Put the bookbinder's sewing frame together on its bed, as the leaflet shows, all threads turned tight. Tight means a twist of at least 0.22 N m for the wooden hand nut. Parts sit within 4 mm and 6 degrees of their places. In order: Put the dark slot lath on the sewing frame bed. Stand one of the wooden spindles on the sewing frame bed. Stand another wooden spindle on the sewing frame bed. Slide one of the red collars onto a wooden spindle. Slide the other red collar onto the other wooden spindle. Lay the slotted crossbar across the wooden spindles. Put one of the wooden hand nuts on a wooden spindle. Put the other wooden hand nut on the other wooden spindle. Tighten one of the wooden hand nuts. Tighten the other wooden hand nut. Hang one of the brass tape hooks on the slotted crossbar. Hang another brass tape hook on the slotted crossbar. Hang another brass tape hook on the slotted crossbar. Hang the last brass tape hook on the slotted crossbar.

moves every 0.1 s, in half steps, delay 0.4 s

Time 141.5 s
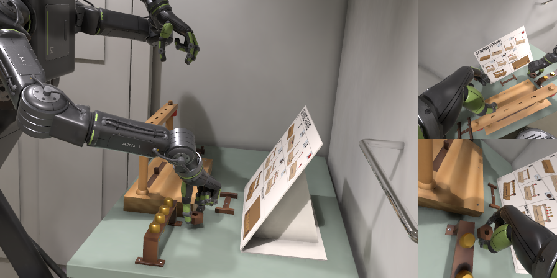C514 R495620561499600500551500586022t515520624i515569625m506544565r490541558l479540553e415553520 L475535637496596473402501518054t515487624i523418626m507419625r490460566l478461559e455524724

R493424580500478500500r500501499l500501500 L562462545505508497500
R493426580500478500500 L564498554505508497500
R493426585500476500500 L560534559508508497500
R493432583501476501500 L551562554508506497500
R493438580501478501500e546476541 L542574549505504497500
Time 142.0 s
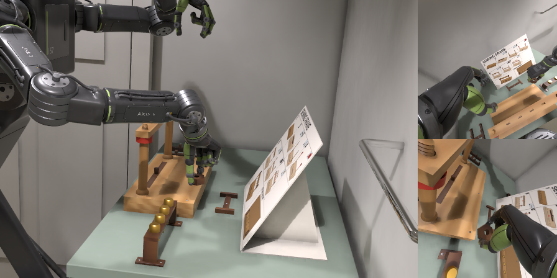C514 R493600580499600500534500594022t515520624i515569625m506545563r490542557l478541551e422547522 L488519644496597478403501524054t515487624i523418626m507419625r490460566l478461559e455516724

R491452573500480500500e543478541 L532576542504504498500
R492466566500482500500e535486542 L523572537504502498500
R497498500500500500500e501498501 L497498500500500500500
Re488506487
hold
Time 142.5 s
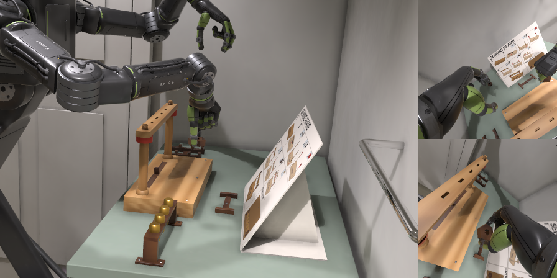C514 R492583602499600500513500599022t515520624i515569625m506545563r490542556l478542551e434541532 L502534658496599484405501530054t515487624i523418626m507419625r490460566l478461559e449525733

hold
hold
hold
Le504514493
Le510532480
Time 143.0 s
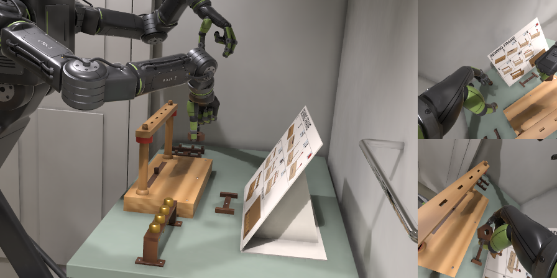C514 R492583602499600500513500599022t515520624i515569625m506545563r490542556l478542551e434542532 L502534658496599484405501530054t515487624i523418626m507419625r490460566l478461559e449525733

Le514544469
Le515550462
Le515550457
L496500499e512548457
Le511544451
L497500500e509534460
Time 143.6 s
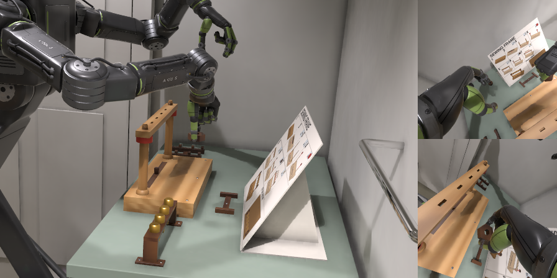C514 R492583602499600500513500599022t515520624i515569625m506545563r490542556l478542551e434542532 L502534658496599483405501530054t515487624i523418626m507419625r490460566l478461559e451534728

Le505516480
hold
hold
hold
B500500498
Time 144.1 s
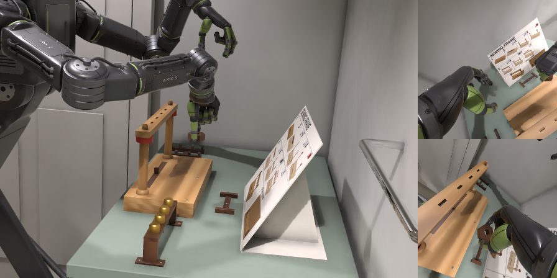C514 R492583602499600500513500599022t515520624i515569625m506545563r490542556l478542551e434542532 L502534658496598483405501530054t515487624i523418626m507419625r490460566l478461559e453543718

B502501491
B505502478
B509503463
B512503450
B515504440
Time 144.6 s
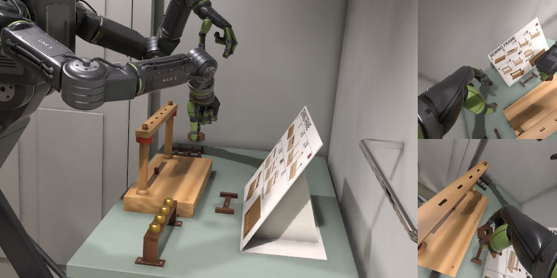C514 R492583601499600500514500599022t515520624i515569625m506545563r490542556l478542551e433542531 L502534657496599483405501531054t515487624i523418626m507419625r490460566l478461559e455543717

B516504434
B517504429
B517504429
B517505431
B515504438
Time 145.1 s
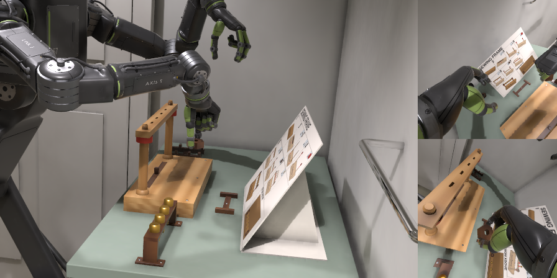C514 R491583578499600500533500594022t515520624i515569625m506545563r490542556l478542551e419542522 L512534631493599484413501549054t515487624i523418626m507419625r490460566l478461559e477543700

B512503447
B509503459
B506502473
Rt500519496r499501500 L495496503500500500500 B503501487
hold
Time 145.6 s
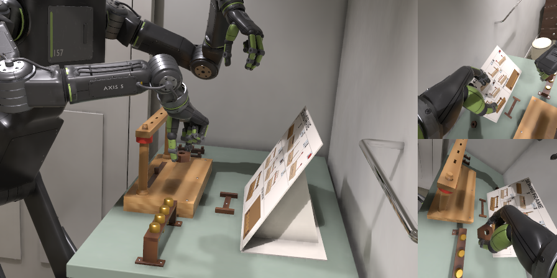C514 R483583550499600500555500583022t515520624i515569625m506545563r490542556l478542551e400542513 L517534597489599487428501569054t515487624i523418626m507419625r490460566l478461559e499543672

hold
hold
hold
hold
hold
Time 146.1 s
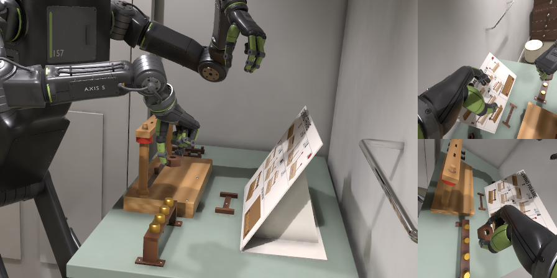C514 R480583545499600500559500580022t514520624i515569625m506545563r489543556l478542551e395542512 L516534590488599488431501573054t515487624i523418626m507419625r490460566l478461559e503543666

hold
R489488515500494500500
R482478529500488500500
R477470541500484500500
R470462551500478500500
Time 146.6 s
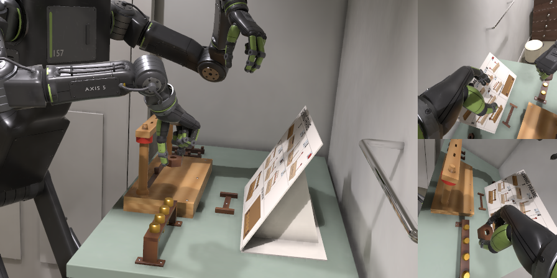C514 R480583545499600500559500580022t514520624i515569625m506545563r489543556l478542551e395542512 L516534590488599488431501573054t515487624i523418626m507419625r490460566l478461559e503543666

R464452564500472500500
R459448573500470500500
R455448580501468501500
R454446582501466501500t503519496
R455450580501466501500e530480511
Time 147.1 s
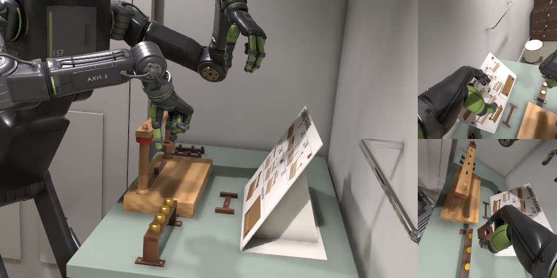C514 R474575557499600500544500590022t514520624i515569625m506545563r489543556l478542551e397540512 L516534590488599488431501573054t515487624i523418626m507419625r490460566l478461559e503543666

R457462575501468501500e529486513
R464488562501474501500e526498516
R473512548500480500500
R483524528501488499500
R492526509
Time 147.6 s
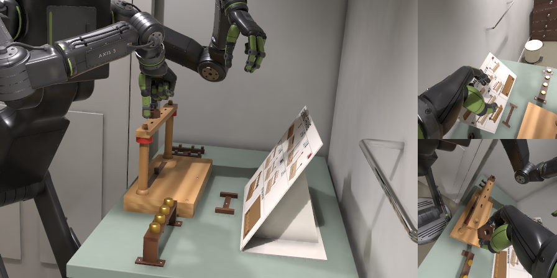C514 R462562579499600500514500599022t515520624i515569625m506545563r489543556l478542551e403535515 L516534590488599488431501573054t515487624i523418626m507419625r490460566l478461559e503543666

R496516499501500501500
R497504497
hold
hold
hold
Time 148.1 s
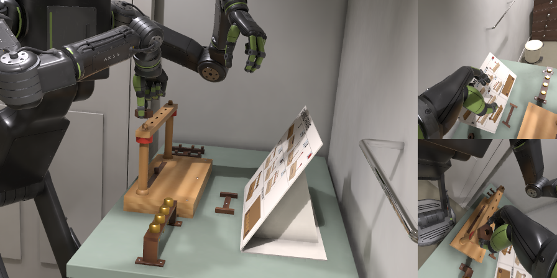C514 R458567586499600501504499600022t515520624i515569625m506545563r489543556l478542551e405539517 L516534590488599488431501573054t515487624i523418626m507419625r490460566l478461559e503543666

hold
R496498499
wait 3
R499502499
R500506500497502500500
R501508501
R500508500
R497506500
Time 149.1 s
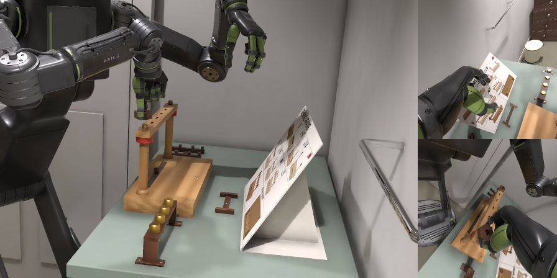C514 R458567585498600501505499600022t515520624i515569625m506545563r489543556l478542551e405539517 L516534590488599488431501573054t515487624i523418626m507419625r490460566l478461559e503543666

R499506501
R500506503
R500504503
R500504503
R499504501
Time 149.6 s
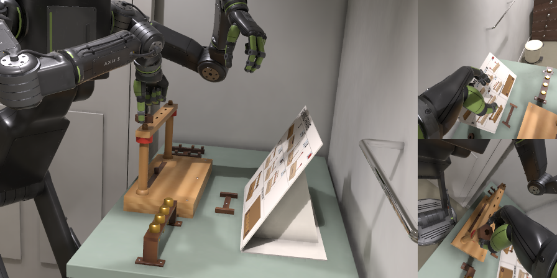C514 R459569585498600500505500600022t515520624i515569625m506545563r489543556l478542551e405540517 L516534590488599488431501573054t515487624i523418626m507419625r490460566l478461559e503543666

R497504500
hold
hold
R499500499500546500500t501513497i502488497
R500502497499592499500t500504499i500497499
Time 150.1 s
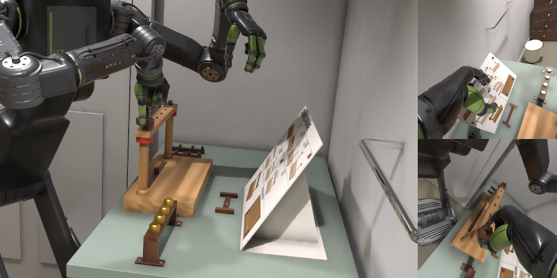C514 R459571586498600500505500600022t515520624i515569625m506545563r489543556l478542551e405541518 L516534590488599488431501573054t515487624i523418626m507419625r490460566l478461559e503543666

R496502496499604499500t501500500i500499500e452512479
R496500499500604500500t501500500i500499500e470546503
R499500499501592499500t501506500i501496500m500499511r501497509l501497508e488556519
R500498500500574497500t502513498i502489498m500499509r501497507l501498506
R500498500499544499500t502519496i502482495m500500503r500499502l501499502
R499498501500516500500t502516497i502483496m500500497r500500497l501501498
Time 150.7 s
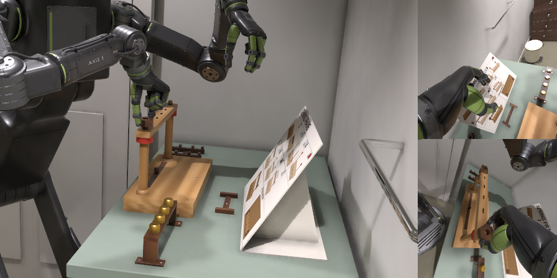C514 R459572585498600499563502578024t514519624i515571625m506545563r489543556l478542551e397545514 L516534590488599488431501573054t515487624i523418626m507419625r490460566l478461559e503543666

Rt501514497i501485496
Rt501513498i501487497m500500497r500500497l500500498
Rt501512498i501488497m500500497l500500498
Rm500500497r500501497l500500498 Lt500502500i500497500m499504499
Rm500500497l500501498 Lt499509501i497489501m498520490
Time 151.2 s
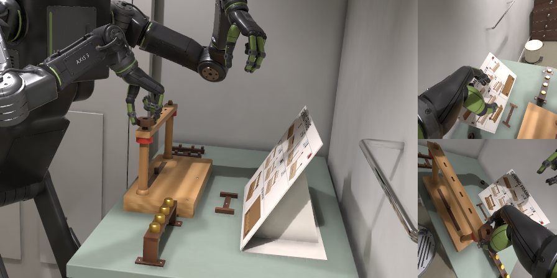C514 R460572585498600500591502542022t514521624i515571625m506544568r490540561l479540555e397549517 L516534590488599488431501573054t515487624i523418626m507419625r490460566l478461559e503543666

Lt499518501i494482500m499533471
Rm500501498r499501499l500501499 Lt500521499i494482498m500528461
Lt501515498i495488497m502515464
hold
Rr500501499 Lm500501492
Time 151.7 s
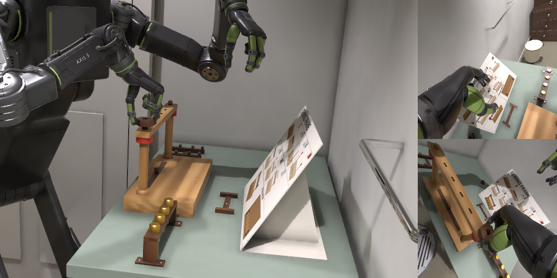C514 R460572585498600500591502542022t514520624i515571625m506544564r490541557l479540552e397549517 L516534590488599488431501573055t515491625i523414626m506427622r490460566l478461559e503543666

Lm500501497
Rt501510498i501490498
Rt500504499i500496499 Lm500500499
Rt500499500i500501500r500499500
Rt500497500i500503500
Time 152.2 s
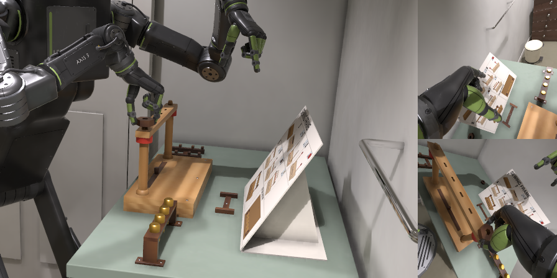C514 R460572585498600500591502542022t514520624i515571625m506545562r490542556l478542551e397549517 L516534590488599488431501573072t515512623i515394624m506456575r490460566l478461559e503543666

Rt500495500i500505500
Rt500491500i500511500m500499505r500500503l500499503
Rt501494500i500508500m500498507r500499503
Rm500498507r500499507l501497504
Rm500500506r500499505l501498503
Rm500501505r500500503l501499503
R497496500r500500502 L499498501t500492501i500505501
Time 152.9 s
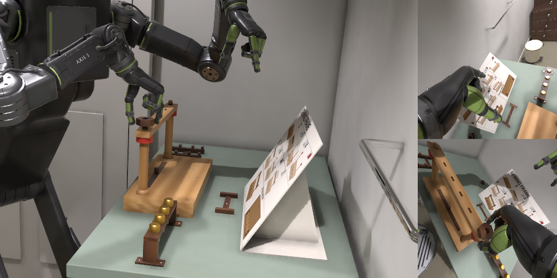C514 R460572585498600500591502542036t514512624i515582625m506543567r490541559l478541554e397549517 L516534590488599488431501573072t515512623i515394624m506456574r490460566l478461559e503543666

R497482500r500500502l500500502 L502498518501502499500t500483502i500512502e503492524
R500466497500498500500r500500502 L509496538i500514501e506482551
R505454488499488499500 L517494559501504496500t499488500i499513500e504474576
R510454480500476500500r500500501l500501501 L522496571503504494500t499491500i499512500e499476582
R518458468500464500500 L527500583504504496500t500495500i500506501m500500499e489488584
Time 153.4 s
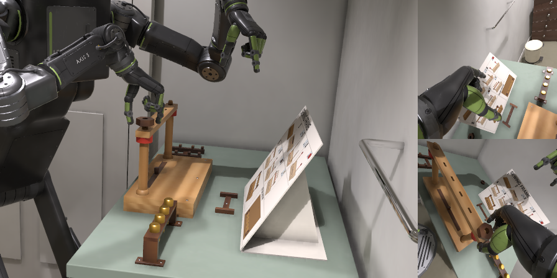C514 R460571585498600500591502542037t515511624i515582625m506544574r490540564l479539558e398549517 L516534591488599488432501573060t516504624i515401625m506456574r490460566l478461559e503543668

R522466461500456500500 L532506590504506496500i500503500m500501500
R524470455501454499500 L536516591504506496500t501495500i501506500m500500499r500500499
R524472455501452499500 L539526591504506496500t500486498i501515498m500500497r500500497l501499498
R522474458501454499500 L542536585505506494500t499499500i500502500m500499500r501500500l501500500
R519476464500460500500 L544548577505506494500i499494500m500500501r500500501
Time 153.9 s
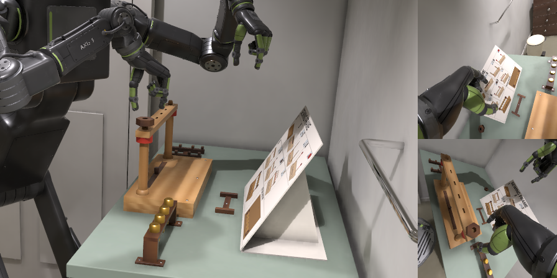C514 R463560580498600499580502560037t515511624i515582625m506544574r490540566l478539559e398542514 L523535609492599491434501575039t515490625i515416626m506456574r490460566l478461559e502538685

R515478468500466500500 L546560568505506497500t500507500m500500502e466514550
R513482474500472500500 L546568560504504496500i500496500l500500501e468518539
R510486480500478500500 L544576550504502496500
R506488484500482500500 L545580543503502497500
L543584536503504497500
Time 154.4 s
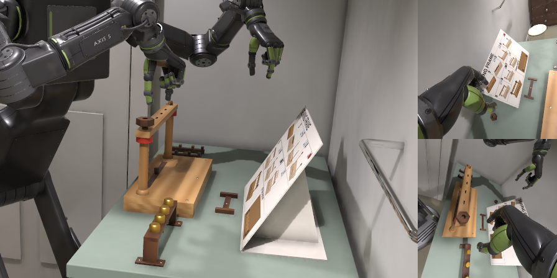C514 R470553568499600500546500589037t515511624i515582625m506544574r490540566l478539560e402536514 L537547634495600496439501580035t515487625i515419625m506456574r490460566l479461559e491539710

L541588529
L541592526503502497500
R497498497 L541592523
L541592523503502497500
L541590523
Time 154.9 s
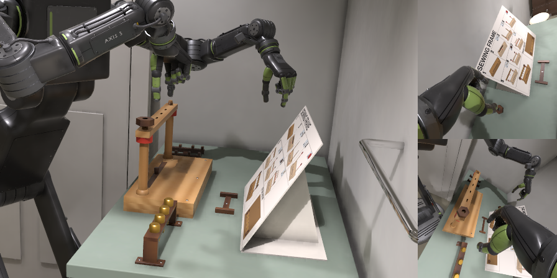C514 R473551565499600500534500594037t515511624i515582625m506544574r490540566l478539560e406534516 L550571645497600498442500581037t515489624i515418625m506456574r490460566l479461560e485545715

L537586522503500497500
L534580519503500497500
L525570514
L516556509
L506544505
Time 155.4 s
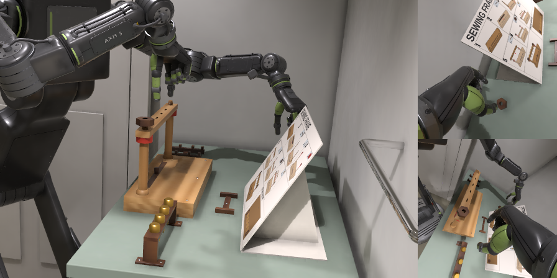C514 R473551565499600500534500594037t515511624i515582625m506544574r490540566l478539560e406534516 L562596652498600499443500582037t515489624i515418625m506456574r490460566l479461560e485554709

L500532503
L497516500501502499500
hold
hold
hold
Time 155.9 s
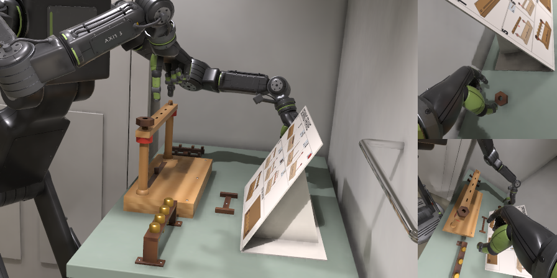C514 R473551565499600500535500594037t515511624i515582625m506544574r490540566l478539560e405534516 L567611654499600500443500582037t515489624i515418625m506456574r490460566l479461560e486558703

hold
L496496499
L496494499
L496494499
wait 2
L495512503
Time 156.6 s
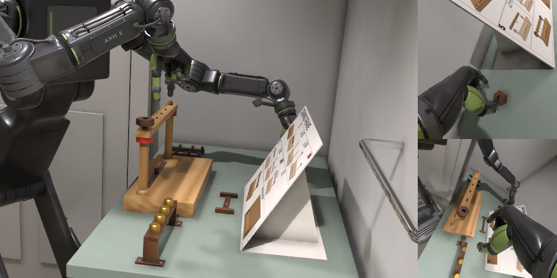C514 R473551565498600500535500594037t515511624i515582625m506544574r490540566l478539560e405534516 L567613654500600500444500583037t515489624i515418625m506456574r490460566l479461560e485559703

L493528507
L491538508
L492540506
L495540503
L496532502t500496500i500504500
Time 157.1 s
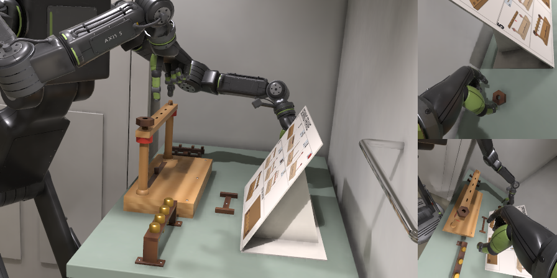C514 R473551565499600500535500594037t515511624i515582625m506544574r490540566l478539560e406534516 L566616655499600500444499583037t515489624i515418625m506456574r490460566l479461560e485560702

L497522500t500494500i500505500l500500499
L496514499t500497500i500503500l501500500
Lt500494500i500505500m500500499l500500499
Lt500501500i499500500m500500501l500500501
Lt500496500i500505500m500500501
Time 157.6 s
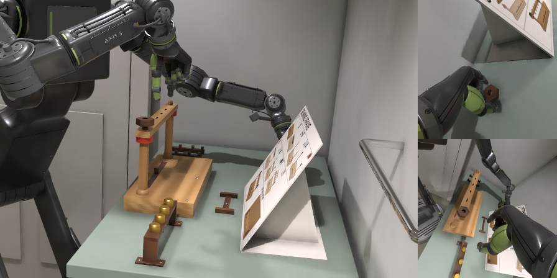C514 R473551565499600500535500594037t515511624i515582625m506544574r490540566l478539560e406534516 L565626655499600500444500583032t515486624i515421625m506456574r490460566l479461560e484563699

Lt500496500i500506500
Li501506499m500500499r500500499l500500499
Lt500497500i500504500r500500501l501500500
Lt500497500i500504500r501500500l501500499
Lt501490498i501510498m500500498r500500498l500500498
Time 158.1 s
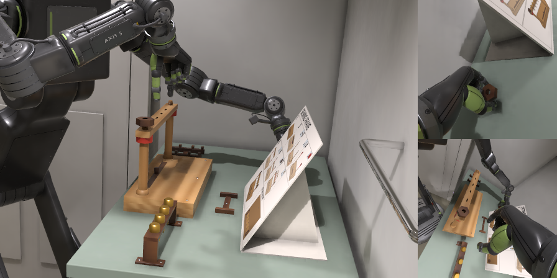C514 R473551565499600500535500594037t515511624i515582625m506544574r490540566l478539560e406534516 L565627655500600500444500583026t515482624i515425625m506456575r490460566l478461560e484564699

Lt501484497i502517496m500500497r500500497l500500497
Lt501483497m500500497r500500497l501500497
Lt501482496i502517496m500500497r500500497
Lm500500497r500500497l501499498
Lm500500497r500500497l500500498
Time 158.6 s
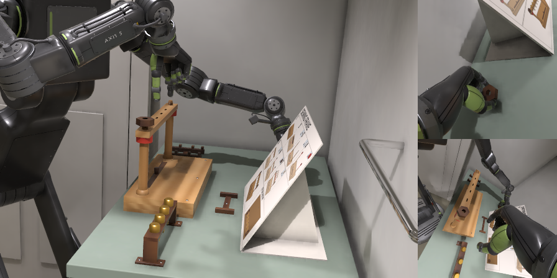C514 R473551565499600500535500594037t515511624i515582625m506544574r490540566l478539560e406534516 L565627655500600500444500583021t515479624i515429625m506456572r490460564l479461558e484564699

Lm500500497r500500497l500500498
hold
L497494500t501483496m500500497r500499497l500499498
L497476500
L499456499
L496436496m500499498r499499499l500499499
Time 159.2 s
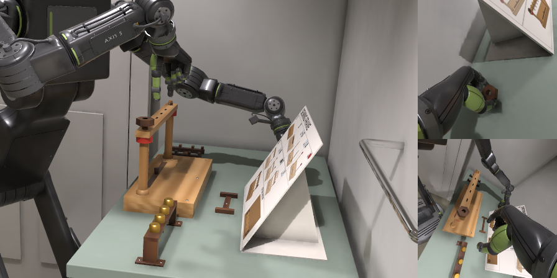C514 R473551565499600500535500594037t515511624i515582625m506544574r490540566l478539560e406534516 L565627655500600500444500583021t515478624i515429625m506456567r491460560l479461554e484564699

L491424489
L488410487499500501500
L486400482r500498499l500499499
L485396481497500503500
L485396481499500504500
